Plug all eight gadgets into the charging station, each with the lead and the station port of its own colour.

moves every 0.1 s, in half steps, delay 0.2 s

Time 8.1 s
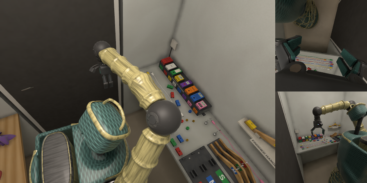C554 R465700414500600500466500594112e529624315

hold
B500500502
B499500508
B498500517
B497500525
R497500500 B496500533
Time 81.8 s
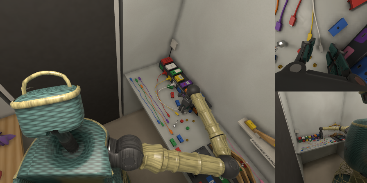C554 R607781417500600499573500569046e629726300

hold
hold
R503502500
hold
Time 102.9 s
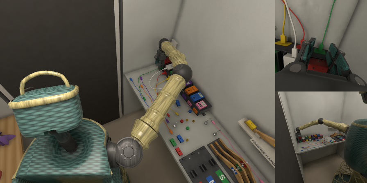C554 R565771526500600500459500591046e575676412

R509482397499538502500e569456422
R510496396499536502500e564464421
R508500394497536500500e559472424
R508500394497538500500e556476422
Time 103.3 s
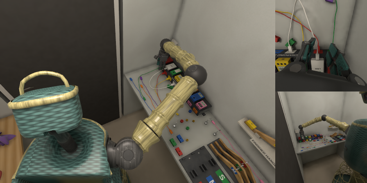C554 R565762508500600501484499599046e588663397

R510500396497538500500e554482420
R510500396497538500500e553488419
R511500394497538500500e551492415
R510500396500536500500e550498414
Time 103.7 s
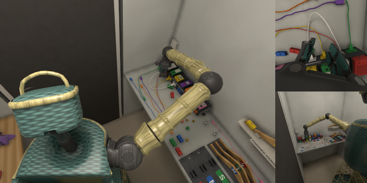C554 R568762486500600501512499599046e601658380

R510500393500536500500e551508409
R511500394497538500500e549516408
R511500394497538500500e549528405
R510500398497536500500e547538404
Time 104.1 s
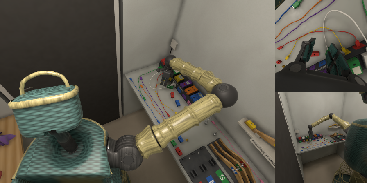C554 R570762464500600501538499592046e612657361

R509500403497534500500e545550407
R508502420497528500500e537552419
R506502440498522499500e526552441
R505502451498518499500e521554450
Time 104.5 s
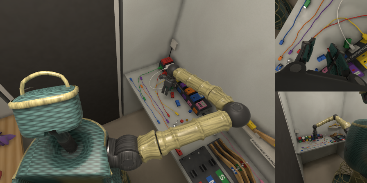C554 R572762442500600501561500579046e623666339

R505500454497516500500e523574448
R500500460497512500500e517570462
R488506477497504500500e498482493
R481508492496500502500e474382525
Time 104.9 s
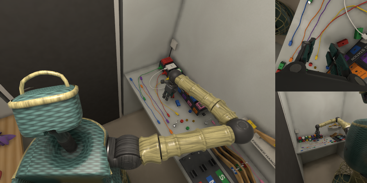C554 R573762431500600501572500570046e629680326

R482504493e456340536
R489500488498502499500e445346534
R500494487501506498500e435350527
R515490489503510497500e431366520
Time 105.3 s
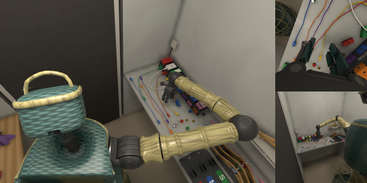C554 R572764428498600499573502568046e625663329

R515490492503508497500e451414508
R506496492e482468500
R506504492499504502500e497492497
R512508492e498496499
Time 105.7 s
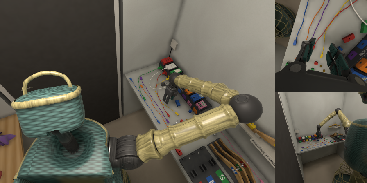C554 R573762425501600500577500564046e611635334

R506508492500502500500e497494497
R496500492501502498500e494488498
R492496491500504500500e493488499
R492496491e494492498
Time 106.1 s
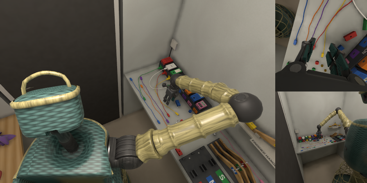C554 R575763423500600500578501562046e610633334

R494500492500502500500
R496502492501502498500
R502502491500504500500e497494497
R508504491e494490500
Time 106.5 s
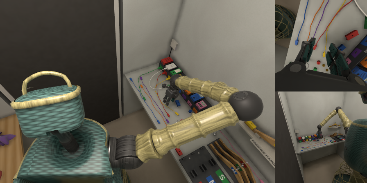C554 R574763422500600500579500561046e608630333

R506504492500504500500
R500500494
R496498492500502500500
R495498490500502500500e493492499
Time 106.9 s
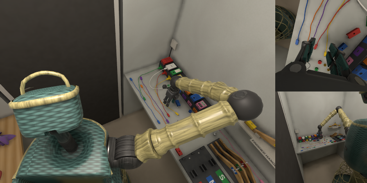C554 R575764420500600500581500559046e607629333

R498500490500504500500
R502502491
R502504491500504500500e492488504
R501520480500510500500e467464527
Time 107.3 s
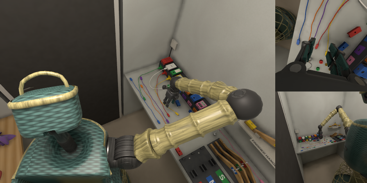C554 R575763418500600500582500557046e606627333

R499536470498516499500e430434561
R497544466498518499500e410428584
R496546473500516500500e421452587
R500554484500510500500e442484587
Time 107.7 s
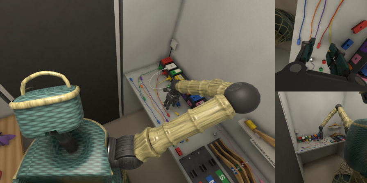C554 R576768414500600500586500551046e598619339

R504550493e461500574
R504532498500502500500e476502547
R500510500e486498522
R496498499
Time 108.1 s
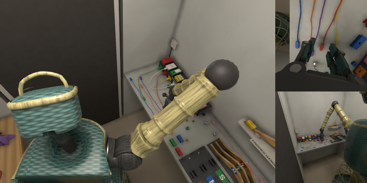C554 R576779410500600499590500544046e584614357

hold
hold
hold
hold
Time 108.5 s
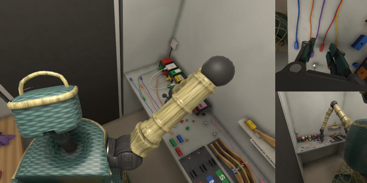C554 R575780410500600499590500543046e583613360

R504514501500498500474e493506520
R509530505e485512542
R508540506503498500500e478516554
R503538503e475516555
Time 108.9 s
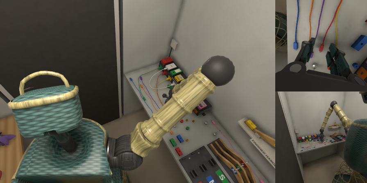C554 R576781410500600499590500544044e582614362

R498530499500500500500e477514546
R498520499e484512534
R500510500e493506518
R500504500e498502506
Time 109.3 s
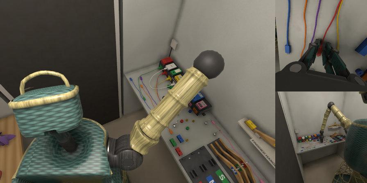C554 R577790411500600500590500545020e577617373

hold
hold
R500504500500500500490
R500504500500500500490
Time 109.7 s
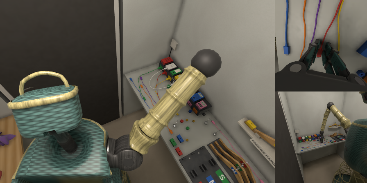C554 R577791411500600500590500544020e576618375

R500504500500500500491
R498502499500500500493
R498502499500500500493
R498502499500500500493
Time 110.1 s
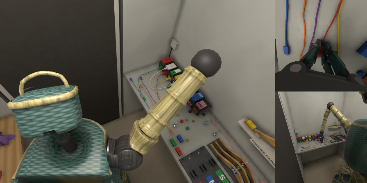C554 R577791411500600500590500544013e576618375

R498496499
R498464499500496500500e487472478
R499426502500492500500e472444455
R496400507500482500500e466430437
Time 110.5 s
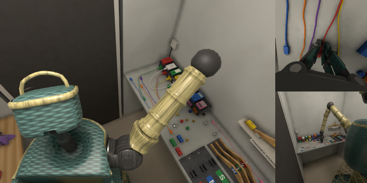C554 R577791411500600500590500544013e576618375

R493396515500470500500e468436436
R491410542498464499500
R487430571498462499500
R482460592499460502500e518512497
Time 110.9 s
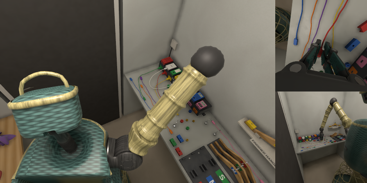C554 R577772413500600501583500556013e570605363

R479482603499460502500e527532523
R479496605500462500500e525540539
R478500607503462500500e519542545
R477500604503462500500e518544547
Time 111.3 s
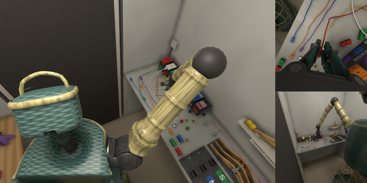C554 R573762430500600499563501578013e571605362

R479498605502460501500e515548550
R479500605502460501500e511550552
R479500605503462500500e507552553
R479500605503462500500e503552555
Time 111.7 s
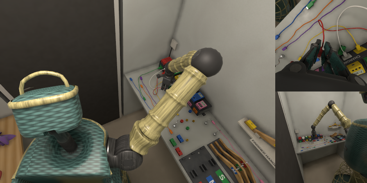C554 R569762453500600499538501592013e575615373

R477500604502462501500e499554557
R477500604502462501500e495556559
R479500605503462500500e489556559
R479500605503462500500e482556561
